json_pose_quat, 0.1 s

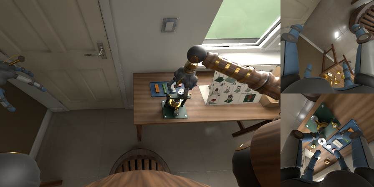R 540 -283 199, 0 0 -100, 100 -1 0, 80, tips 0 -49 179, 50 0 178, 0 50 178, -50 0 179. L 500 609 315, 0 0 -100, 0 -100 0, 195, tips 0 110 179, 110 0 179, 0 -110 179, -110 0 179. Base. Camera 105 -2 855, 54 -3 -84, -5 -100 0
{"right": {"position": [0.540, -0.283, 0.199], "rotation": [0.001, 0.710, 0.704, 0.000], "gripper": 0.080, "thumb": [0.000, -0.049, 0.179], "index": [0.050, 0.000, 0.178], "middle": [0.000, 0.050, 0.178], "ring": [-0.050, 0.000, 0.179]}, "left": {"position": [0.500, 0.609, 0.315], "rotation": [0.001, 1.000, 0.000, -0.001], "gripper": 0.195, "thumb": [0.000, 0.110, 0.179], "index": [0.110, 0.000, 0.179], "middle": [0.000, -0.110, 0.179], "ring": [-0.110, 0.000, 0.179]}, "base": [0.000, 0.000, 0.000]}

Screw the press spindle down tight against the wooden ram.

{"right": {"position": [0.542, -0.282, 0.198], "rotation": [0.000, 0.710, 0.704, 0.000], "gripper": 0.079, "thumb": [0.000, -0.050, 0.178], "middle": [0.001, 0.050, 0.178], "ring": [-0.049, 0.000, 0.179]}, "left": {"rotation": [0.000, 1.000, 0.000, -0.001]}}
